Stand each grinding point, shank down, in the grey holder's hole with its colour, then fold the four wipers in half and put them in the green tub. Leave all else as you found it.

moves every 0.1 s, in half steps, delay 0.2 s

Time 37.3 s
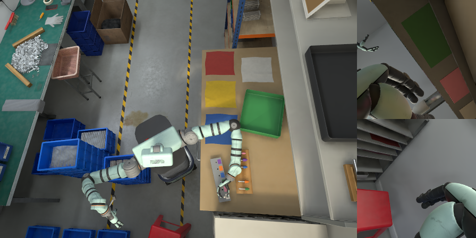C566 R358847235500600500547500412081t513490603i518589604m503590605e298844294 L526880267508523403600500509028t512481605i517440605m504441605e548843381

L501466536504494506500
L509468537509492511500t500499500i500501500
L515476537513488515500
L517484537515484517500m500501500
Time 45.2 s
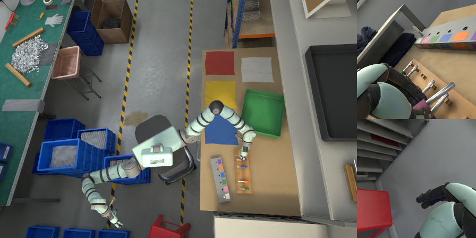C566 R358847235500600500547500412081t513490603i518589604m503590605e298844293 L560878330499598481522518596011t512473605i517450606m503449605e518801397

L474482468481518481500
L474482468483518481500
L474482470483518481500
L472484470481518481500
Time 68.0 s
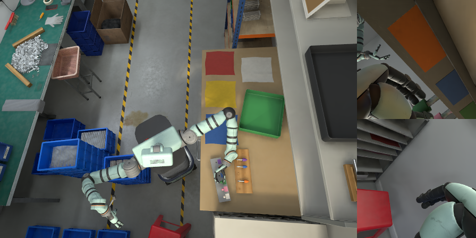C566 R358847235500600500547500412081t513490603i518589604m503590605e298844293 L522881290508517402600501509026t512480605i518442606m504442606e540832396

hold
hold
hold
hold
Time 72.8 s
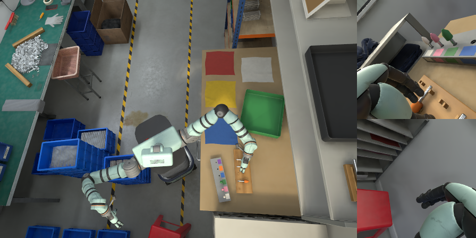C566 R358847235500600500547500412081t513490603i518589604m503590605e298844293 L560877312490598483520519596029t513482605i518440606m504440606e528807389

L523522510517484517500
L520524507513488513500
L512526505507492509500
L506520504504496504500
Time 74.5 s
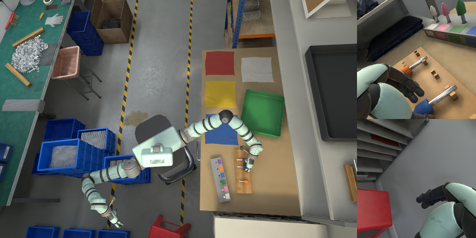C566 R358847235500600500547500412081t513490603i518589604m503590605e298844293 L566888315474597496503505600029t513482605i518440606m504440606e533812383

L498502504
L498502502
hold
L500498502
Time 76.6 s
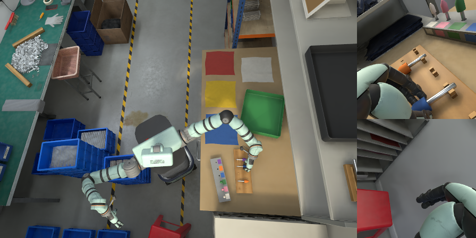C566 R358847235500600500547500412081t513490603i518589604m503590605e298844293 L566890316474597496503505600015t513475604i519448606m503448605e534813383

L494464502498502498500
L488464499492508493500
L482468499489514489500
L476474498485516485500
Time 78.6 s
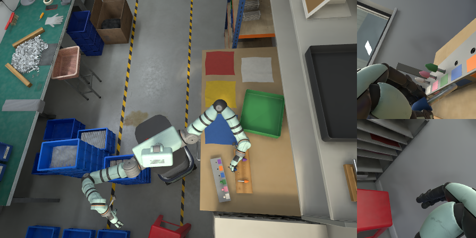C566 R358847235500600500547500412081t513490603i518589604m503590605e298844293 L544871309505584445568537563015t513476604i519449606m503448605e526812402

L474494496481522483500
L476494496481520485500
L476494496481520485500
L474494496481520483500
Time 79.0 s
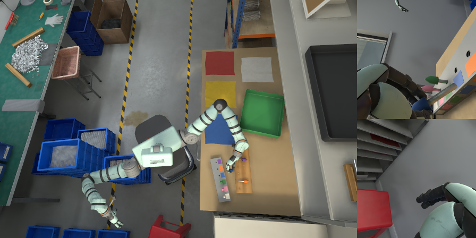C566 R358847235500600500547500412081t513490603i518589604m503590605e298844293 L539870307506574433582535545015t513476604i519449606m503448605e526814404

L476494496481520483500
L476494496481520485500
L476494496481520485500
L476496496481520483500
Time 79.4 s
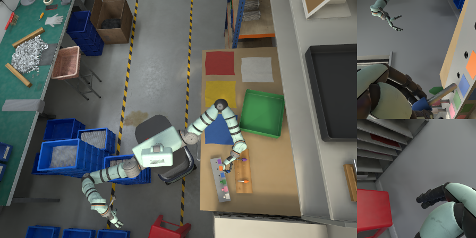C566 R358847235500600500547500412081t513490603i518589604m503590605e298844293 L534869306504562422592529527015t513476604i519449606m503448605e528817405

L476500494481520483500
L476504494481520485500
L476506496479520484500
L476508496481520483500
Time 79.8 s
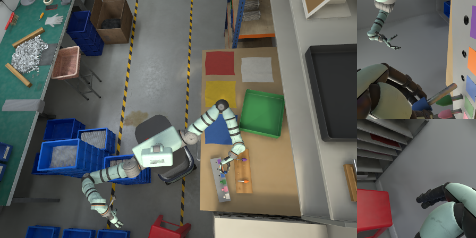C566 R358847235500600500547500412081t513490603i518589604m503590605e298844293 L528869304498550413598519509015t513476604i519449606m503448605e530819404

L476508494481520483500
L478506494483518485500
L482506497487516487500
L488504499491510491500
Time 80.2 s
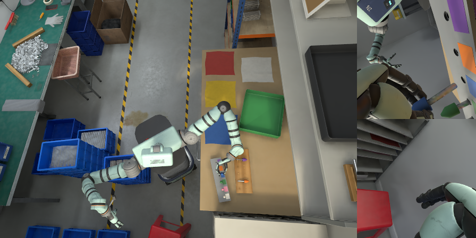C566 R358847235500600500547500412081t513490603i518589604m503590605e298844293 L523871302490537408599507492015t513476604i519449606m503448605e533822402

L492500499494506496500
L496498502496504498500
hold
hold
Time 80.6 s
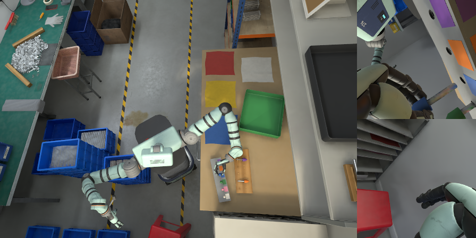C566 R358847235500600500547500412081t513490603i518589604m503590605e298844293 L520872301485532406599500484015t513476604i519449606m503448605e534824401

hold
L498500502
L498504502500498502500
L500506502
L500506502498500502500
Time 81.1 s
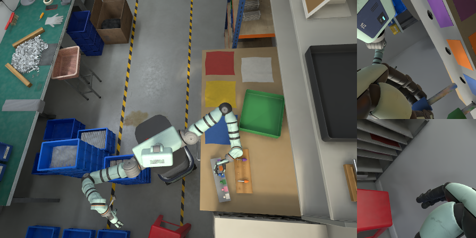C566 R358847235500600500547500412081t513490603i518589604m503590605e298844293 L520872301485531406599500484015t513476604i519449606m503448605e534824401

L500504502
L500504502t501486496i498511496m501504498
L500504502
L498504502
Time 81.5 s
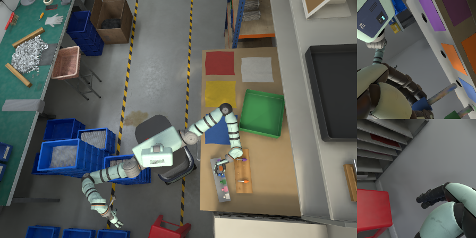C566 R358847235500600500547500412081t513490603i518589604m503590605e298844293 L520874301485530406599501484015t513476604i519449606m503448605e535824400

L498502502
L500502502
L500502502
L500502502
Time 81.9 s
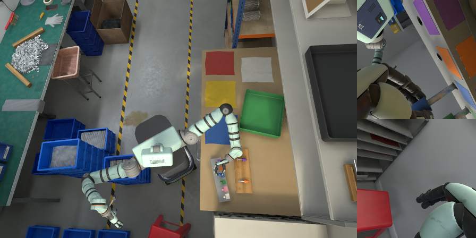C566 R358847235500600500547500412081t513490603i518589604m503590605e298844293 L520875301485530406599501484015t513476604i517448605m504448604e536825400

L498504502
L498504502
L500504502
L500506502
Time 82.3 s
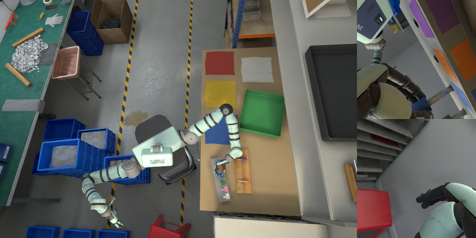C566 R358847235500600500547500412081t513490603i518589604m503590605e298844293 L520877301485530406599501484015t513476604i517449605m504448604e536825400

L498506502
L498504502
L500504502
L500506502
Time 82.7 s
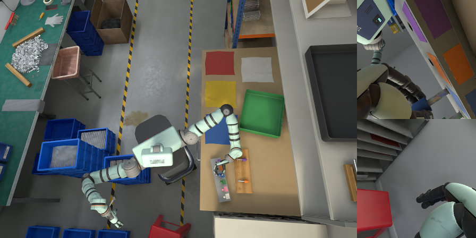C566 R358847235500600500547500412081t513490603i518589604m503590605e298844293 L520879301485530406599501484015t512476604i517449605m504448604e537826399

L500506502
L500504502
hold
hold
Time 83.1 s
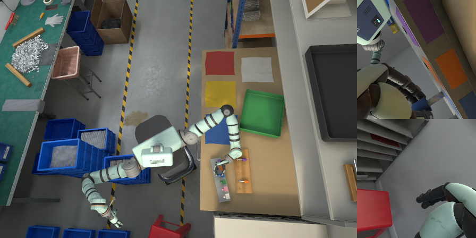C566 R358847235500600500547500412081t513490603i518589604m503590605e298844293 L520880301485530406599501484015t512476604i517449605m504448604e537827399

hold
Lt501493498i500505498m500502499
Lt501500500i500501500m500501500
Lt500501500i500499500m500499500
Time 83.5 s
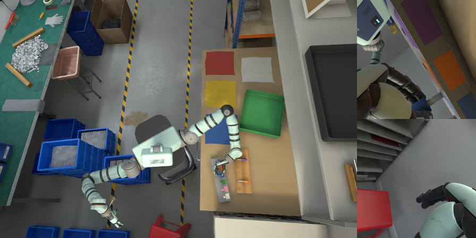C566 R358847235500600500547500412081t513490603i518589604m503590605e298844293 L520880301485530406599501484015t512476604i517448605m504448604e537827399

Lt500501500i500498500m500498500
Lt500501500i500498500m500497500
Lt500502500i500497500m500497500
L498498502t501506500i500492500m500493500
Lt501505500
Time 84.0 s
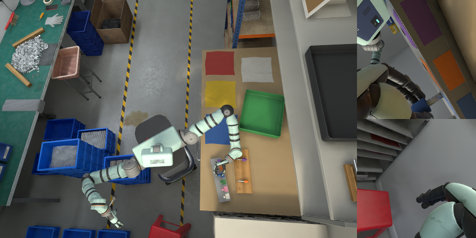C566 R358847235500600500547500412081t513490603i518589604m503590605e298844293 L520881301485530406599501484020t512478604i517446606m504445605e537827399

hold
Li501498500
hold
Lm500499501
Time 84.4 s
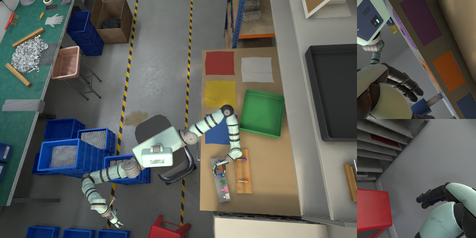C566 R358847235500600500547500412081t513490603i518589604m503590605e298844293 L520881301485530406599501484032t513483604i518438606m504439605e537827399

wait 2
L500494506
L501488514
L502478522
L504468528500498502500
L508462525504496504500
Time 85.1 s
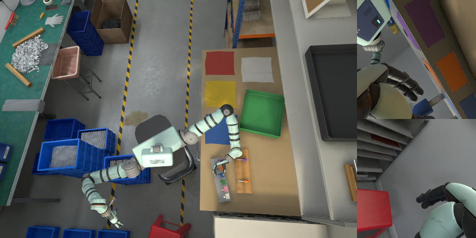C566 R358847235500600500547500412081t513490603i518589604m503590605e298844293 L521879303485530406599501484033t513483604i518438606m504438606e535824401

L511464515508492507500
L516472505513488511500
L518482497517484515500
L521486491517482517500
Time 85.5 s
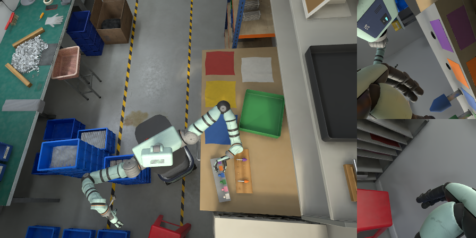C566 R358847235500600500547500412081t513490603i518589604m503590605e298844293 L523872307488534407599506490033t513483604i518438606m504438606e530820404

L521488491519480517500e502502500
L521488491519480517500
L521488491519480515500
L521488491519480515500
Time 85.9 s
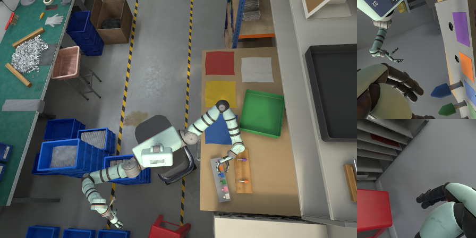C566 R358847235500600500547500412081t513490603i518589604m503590605e298844294 L528870306496546412598519505033t513483604i518438606m504438606e530819405

L523488492519480517500
L523490492519480517500
L521494491519480515500
L521498491519480515500
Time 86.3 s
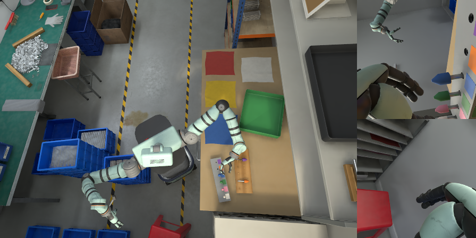C566 R358847235500600500547500412081t513490603i518589604m503590605e298844294 L533869303502559419593529524033t513483604i518438606m504438606e529818404

L521500491519480517500
L523502492519480517500
L523504492519480515500
L523504492519480515500
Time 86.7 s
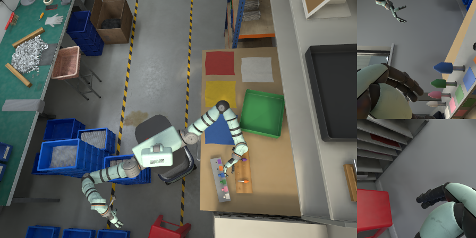C566 R358847235500600500547500412081t513490603i518589604m503590605e298844294 L538869301505571430583536542033t513483604i518438606m504438606e530817401

L523502492519482517500
L523502492519482517500
L523504492519480515500
L523504492519480515500
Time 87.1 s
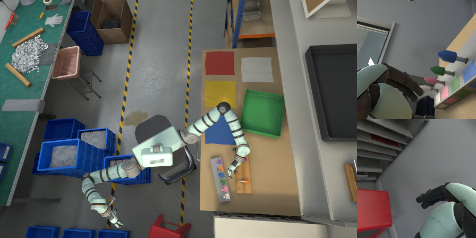C566 R358847235500600500547500412081t513490603i518589604m503590605e298844294 L544871299504582443571538559033t513483604i518438606m504438606e532817398

L523504492519480517500
L521504489519480517500
L523504490519480515500
L523504492519480515500
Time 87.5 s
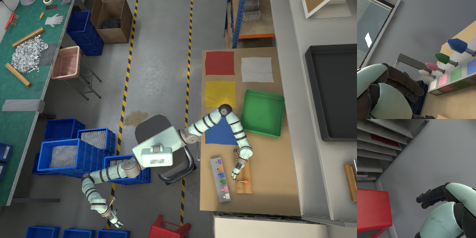C566 R358847235500600500547500412081t513490603i518589604m503590605e298844294 L549873297501590456556536575033t513483604i518438606m504438606e535818394

L523504492519480517500
L523504492519480517500
L523504492519480515500
L525504494519480515500
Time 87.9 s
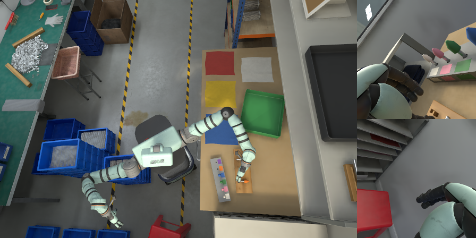C566 R358847235500600500547500412081t513490603i518589604m503590605e298844294 L554875295494595470539530587033t513483604i518438606m504438606e538822390

L525506494519480517500
L521510491519480517500
L519514489517480515500
L521518491517482515500
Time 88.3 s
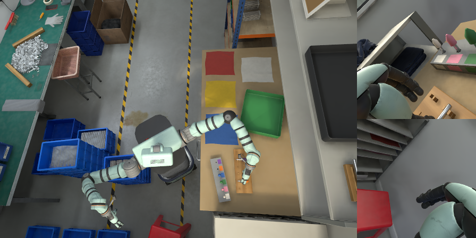C566 R358846235500600500547500412081t513490603i518589604m503590605e298844294 L560877293485598484522519596033t513483604i518438606m504438606e539820382

L521520493517482515500
L517522493513486511500
L512524497510490507500
L506520500506494504500
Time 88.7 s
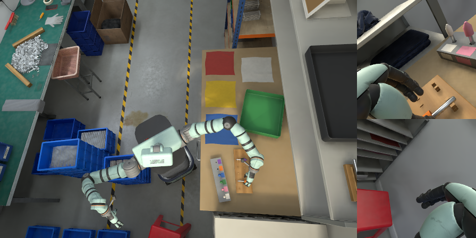C566 R358847235500600500547500412081t513490603i518589604m503590605e298844294 L564882291475597494507508599033t513483604i518438606m504438606e538818371

L502512502
hold
L498498502
hold
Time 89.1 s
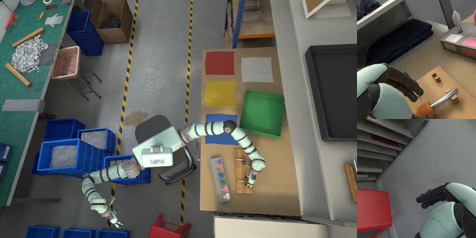C566 R358847235500600500547500412081t513490603i518589604m503590605e298844294 L565886291472596497503504600033t513483604i518438606m504438606e538819368

hold
L498500502t500499500i500501500m500501500
L498502502
L498502504
L498502504
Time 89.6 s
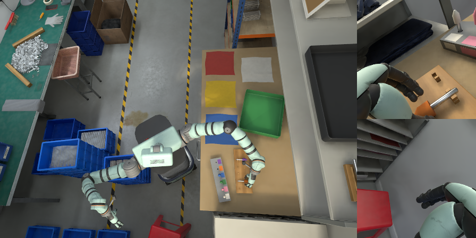C566 R358847235500600500547500412081t513490603i518589604m503590605e298844294 L565887290472596497503504600032t513483604i518438606m504438606e538819368

L500502502
L500502502
L498502502
L498502502
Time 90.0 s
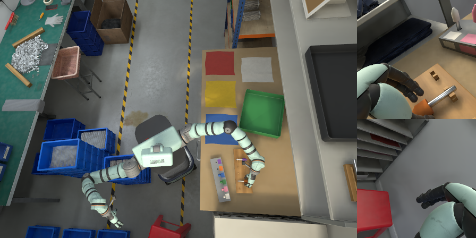C566 R358847235500600500547500412081t513490603i518589604m503590605e298844294 L565888291472596497503504600031t513482604i518439606m504439606e538820368

L498502502
L498502504
hold
L500498502
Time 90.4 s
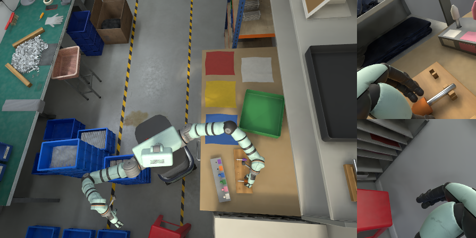C566 R358847235500600500547500412081t513490603i518589604m503590605e298844294 L565889291472596497503504600031t513482604i518439606m504439606e538820368

Lt500497500i500504500m500503500
L498496502t500495500i500506500m500506500
Li500506500
Lt500496500i500506500m500506500
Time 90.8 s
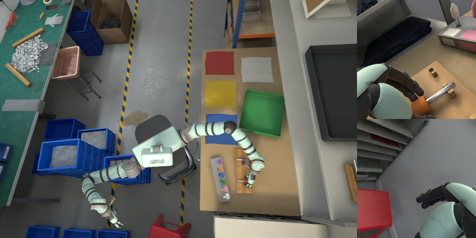C566 R358847235500600500547500412081t513490603i518589604m503590605e298844294 L565890291472596497503504600028t513481604i518441606m504440606e538820367

Lt500496500i500506500m500506500
Lt500501500i500501500m500506500
Lt500497499i500503499m500501499
Lt501491498i499506498m500502499
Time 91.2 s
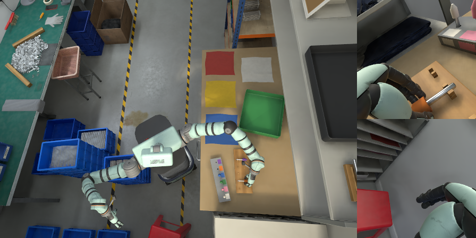C566 R358847235500600500547500412081t513490603i518589604m503590605e298844294 L565889291472596497503504600019t513478605i518447606m504447606e538820367

Lt501485496i499509497m500503498
Lt501485496m500504498
Lt501485496i500510497m500505498
hold
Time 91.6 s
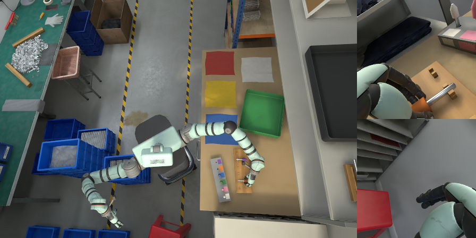C566 R358847235500600500547500412081t513490603i518589604m503590605e298844294 L565890291472596497503504600017t513477604i517447606m504447606e538820367

hold
L498490502
L498482502
L498472504
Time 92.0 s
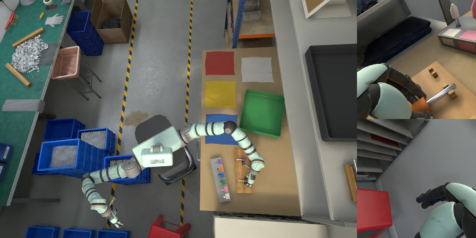C566 R358847235500600500547500412081t513490603i518589604m503590605e298844294 L565889291472596497503504600017t513477604i518448606m504447605e538820368

L496464506498502498500
L489464507492508493500
L483468513489512491500
L479474517485516489500
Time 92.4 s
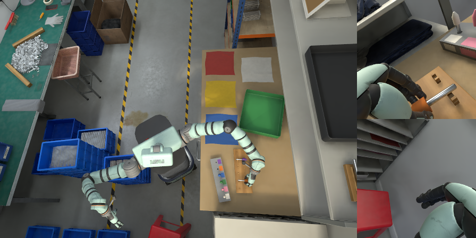C566 R358847235500600500547500412081t513490603i518589604m503590605e298844294 L565883291474596495505506600017t513477604i518448606m504447605e538818371

L475480518481518487500
L473482520481520485500e512534561
L472482522481520485500e515556567
L472484522481520487500e527608570
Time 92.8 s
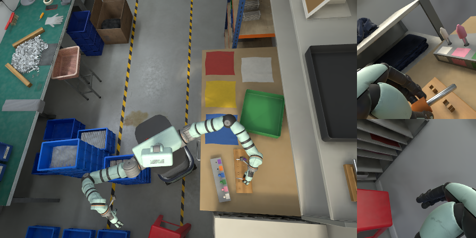C566 R358847235500600500547500412081t513490603i518589604m503590605e298844294 L560879294482597486518517597017t513477604i518448606m504447605e539822384

L471484518481520487500e524620554
L473484520481520485500
L472484522481520485500
L473482520481520485500
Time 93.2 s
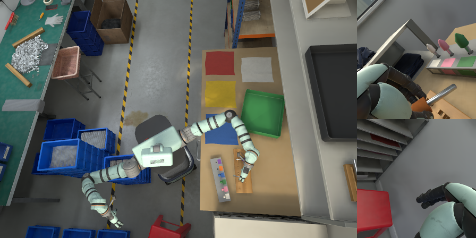C566 R358846235500600500547500412081t513490603i518589604m503590605e298844294 L555876297490596474535528589017t513477604i518448606m504447605e543844397

L473484520481520485500
L475486518479520486500
L475490518481520487500
L475492516481520485500
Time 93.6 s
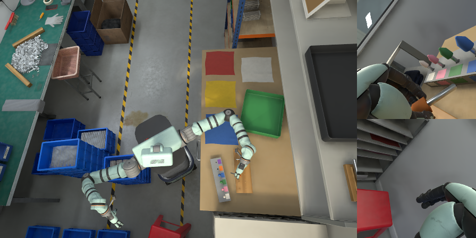C566 R358847235500600500547500412081t513490603i518589604m503590605e298844294 L549873300496592460552536578017t513477604i518448606m504447605e542854403

L475492514481522485500
L475492514481522487500
L475492514481520487500
L475494514479520484500
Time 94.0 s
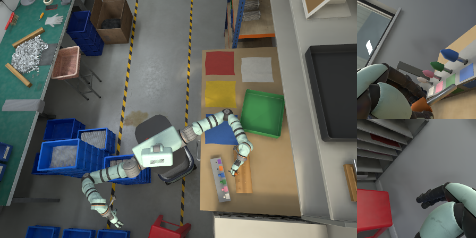C566 R358847235500600500547500412081t513490603i518589604m503590605e298844294 L544871303499585447567539562017t513477604i518448606m504447605e540862406

L475494516479520484500
L475494514481520487500
L475494514481520487500
L477494514481520485500
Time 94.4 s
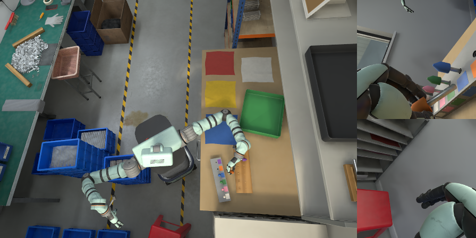C566 R358847235500600500547500412081t513490603i518589604m503590605e298844294 L539870306500575434580539545017t513477604i518448606m504447605e538869408

L477494514481520485500
L475494514481520485500
L475494514481520485500
L477494514481520487500
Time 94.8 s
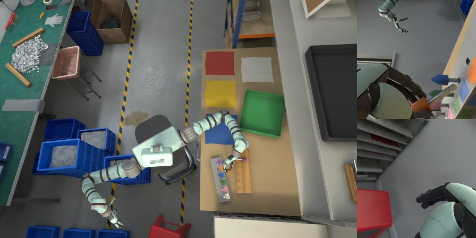C566 R358847235500600500547500412081t513490603i518589604m503590605e298844294 L534869308497565424590535526017t513477604i518448606m504447605e536874410

L477496514481522487500
L477498512481520485500
L477500510481520485500
L477504508479520484500
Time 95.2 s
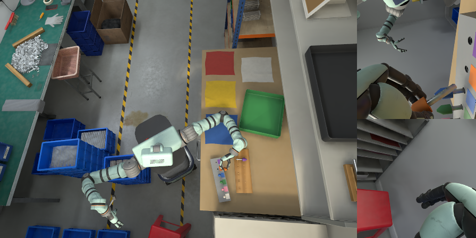C566 R358847235500600500547500412081t513490603i518589604m503590605e298844294 L528868311491553416596526507017t513477604i518448606m504447605e534879410

L477506506479520484500
L479510509481520487500
R504494504 L504498504500500500500
hold
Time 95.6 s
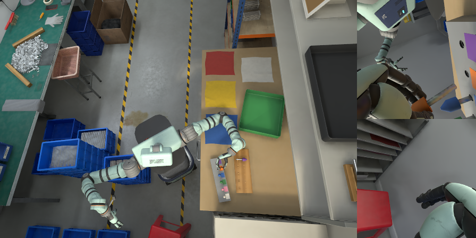C566 R357847235500600500547500412081t513490603i518589604m503590605e298844294 L524869312486545412598517493017t513477604i518448606m504447605e533881409

hold
L504498502
hold
Le502488504
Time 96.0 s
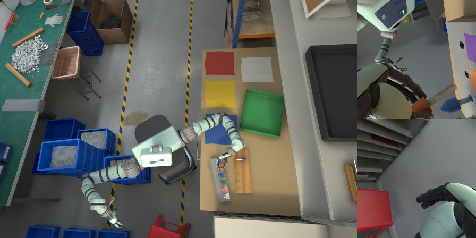C566 R357847235500600500547500412081t513490603i518589604m503590605e298844293 L524869312486545412598516493017t513477604i518448606m504447605e533881409

Le503456520
Le504426532
Le504414528
Le502414522
